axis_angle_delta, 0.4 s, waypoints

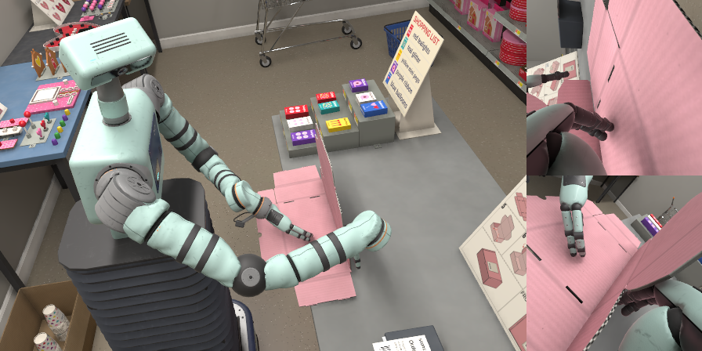R 557 -192 862, 0 3 -100, -2 100 3, 81, tips 13 -11 103, 19 92 103, 4 90 105. L 430 -36 812, 57 31 -76, -54 84 -6, 81, tips 10 7 102, 18 -90 104, 3 -90 105. Base. Camera 349 -1020 1832, 1 78 -63, 99 -11 -12

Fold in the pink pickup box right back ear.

right position: -0.6 -4.5 -2.5; rotation: -0.04 -0.01 -1.00 15.3; thumb: 0.0 0.0 0.0; index: -0.1 -0.3 0.1; middle: 0.0 0.0 0.0
left position: 0.1 0.1 -0.6; rotation: -0.90 0.17 0.40 0.4; thumb: 1.3 -0.1 0.0; index: 0.3 0.3 0.1; middle: 0.0 0.0 0.0
base: 0.0 0.0 0.0
